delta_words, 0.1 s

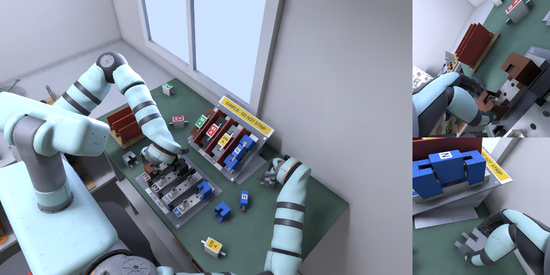R 216 758 482, -15 99 4, 25 0 97, 47, tips 13 10 104, 17 69 105, 3 69 105. L -192 746 515, -12 99 -12, 65 -1 -76, 33, tips 13 -16 104, 18 -62 105, 4 -62 106. Base. Camera 803, 0 76 66, 100 0 0

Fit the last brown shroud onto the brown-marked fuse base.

R down 2 close 9t500505500i500495500m500495500 L right 1 up 1 near 1 tipaway 0 open 2t500502500i500500500m500499500 B500500500
